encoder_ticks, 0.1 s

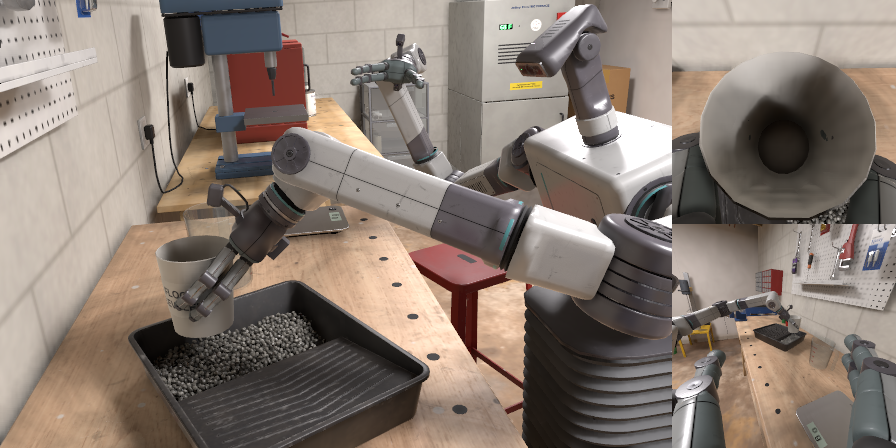R joints 50 51 33 110 -57 86 -120, 464 -340 320, 44 90 -7, 90 -42 13, 126, tips 0 -75 146, 12 74 147, -12 74 147. L joints 126 46 -86 77 -106 64 -60, 846 251 134, 74 -4 -67, -8 -100 -2, 78, tips 0 50 145, 12 -46 146, -12 -45 146. Torso joints 89. Camera 732 981 477, -10 -93 -34, -99 12 -6
2615,2630,2419,3304,1396,3028,685,126,0,-75,146,12,74,147,-12,74,147,3482,2573,1065,2927,837,2780,1360,78,0,50,145,12,-46,146,-12,-45,146,89

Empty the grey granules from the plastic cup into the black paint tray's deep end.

2617,2631,2419,3304,1396,3027,686,126,0,-75,146,12,74,147,-12,74,147,3535,2589,1061,2973,859,2830,1381,63,0,33,144,12,-33,146,-12,-33,146,88
